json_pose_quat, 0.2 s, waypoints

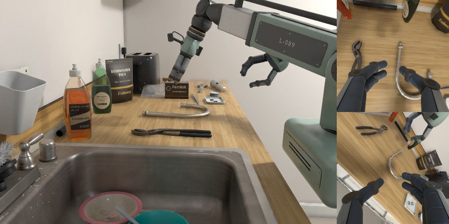R 544 318 1059, 0 81 -58, 56 48 68, 39, tips 0 -29 146, 12 27 147, -12 27 147. L 478 582 1066, 7 43 -90, 100 -1 7, 26, tips 0 22 146, 12 -20 147, -12 -21 147. Camera -615 523 1227, 97 7 -25, 7 -100 1
{"right": {"position": [0.544, 0.318, 1.059], "rotation": [0.134, -0.259, -0.851, -0.438], "gripper": 0.039, "thumb": [0.000, -0.029, 0.146], "index": [0.012, 0.027, 0.147], "middle": [-0.012, 0.027, 0.147]}, "left": {"position": [0.478, 0.582, 1.066], "rotation": [0.130, -0.686, -0.692, -0.182], "gripper": 0.026, "thumb": [0.000, 0.022, 0.146], "index": [0.012, -0.020, 0.147], "middle": [-0.012, -0.021, 0.147]}}

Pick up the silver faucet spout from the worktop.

{"right": {"index": [0.012, 0.028, 0.147], "middle": [-0.012, 0.028, 0.147]}, "left": {"position": [0.495, 0.587, 1.037], "rotation": [0.059, -0.722, -0.684, -0.084], "gripper": 0.033, "thumb": [0.000, 0.026, 0.145], "index": [0.012, -0.024, 0.147], "middle": [-0.012, -0.025, 0.147]}}
